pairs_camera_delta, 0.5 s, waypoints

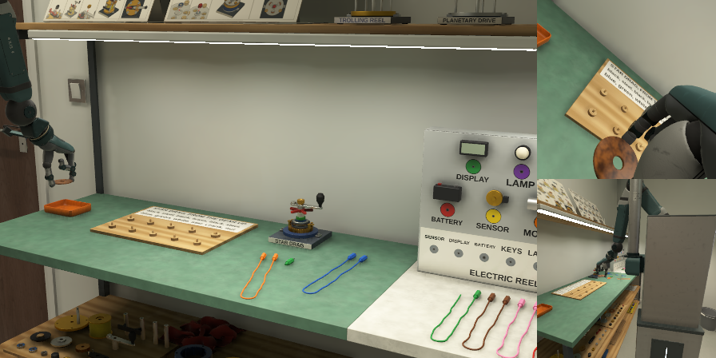R -569 2 1885, 1 97 25, 60 -21 77, 31, tips 15 15 124, 15 78 125, 7 44 65. Base. Camera 1462, 0 -97 -23

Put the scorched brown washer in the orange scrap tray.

position x=+0 y=+0 z=+0 rotation rx=+0.0 ry=+0.1 rz=+0.0 grip=-15 thumb thumb_x=+0 thumb_y=+6 thumb_z=-1 index index_x=+0 index_y=-7 index_z=-1 middle middle_x=+0 middle_y=+0 middle_z=+0 | base forward=-4 left=-1 turn_left=+14.4
